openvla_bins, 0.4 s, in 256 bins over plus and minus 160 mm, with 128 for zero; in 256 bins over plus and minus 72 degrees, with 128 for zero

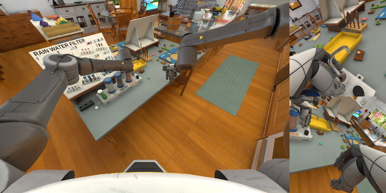R 161 -106 632, 0 64 77, 0 -77 64, 34, tips 14 26 134, 26 76 135, 7 75 135, -11 43 71. L -108 -213 849, 19 63 76, 32 69 -65, 40, tips 14 -23 134, 26 -79 135, 7 -78 136, -10 -44 71. Base. Head 0 50. Camera 592, 0 -64 -77

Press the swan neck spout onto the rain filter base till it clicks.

128 128 128 128 128 128 83 128 128 128 128 128 128 128 128 128 128 128 128 130 124 124 129 128 139 98 128 128 128 128 128 128 128 128 128 128 128 128 128 128 128 128 128
